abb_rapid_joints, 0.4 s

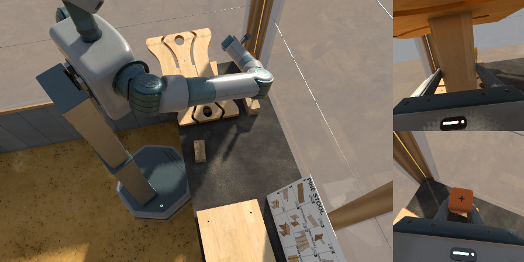R joints 71 24 -97 88 36 -74 93, 749 -133 1001, 56 -15 -82, -26 -96 0, 42. L joints -18 16 -25 89 -3 24 9, 461 90 876, 87 -50 0, -50 -87 0, 100. Torso joints 932. Base. Camera -110 -730 2099, 29 39 -88, 75 -66 -5
T_ROB_R: MoveAbsJ [70.8,23.6,-97.1,88.1,35.6,-74.0,93.4], vmax, fine, tool0;
T_ROB_R: g_MoveTo 41.8;
T_ROB_L: MoveAbsJ [-18.3,15.9,-24.6,89.3,-3.4,24.1,8.8], vmax, fine, tool0;
T_ROB_L: g_MoveTo 99.8;
Set_torso [932.2];
Set_base [0.0,0.0,0.0];

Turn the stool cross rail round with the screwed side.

T_ROB_R: MoveAbsJ [64.5,17.0,-96.2,71.8,32.9,-73.4,101.4], vmax, fine, tool0;
T_ROB_R: g_MoveTo 31.8;
T_ROB_L: MoveAbsJ [-18.3,15.5,-24.4,89.0,-3.9,24.2,7.9], vmax, fine, tool0;
T_ROB_L: g_MoveTo 89.7;
